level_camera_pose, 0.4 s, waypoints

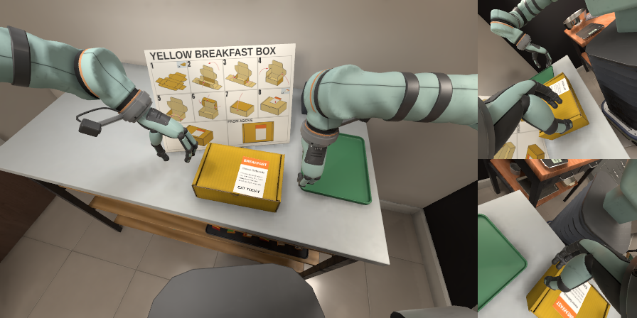R 159 400 260, 7 89 45, -17 46 -87, 25, tips 12 21 104, 17 58 105, 4 58 105. L -136 365 266, 0 98 -18, -100 0 -1, 34, tips 13 -16 104, 17 -63 106, 4 -62 105. Base. Camera 1403, 0 81 58, 100 -1 0
R540600315507589545483546413025t500500500i500500500m500500500 L466591317500598482400500499034t500500500i500500500m500500500 B500500500

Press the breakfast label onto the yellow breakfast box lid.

R526606311485586549471544415024 L484596318500598482400500500034m500499501
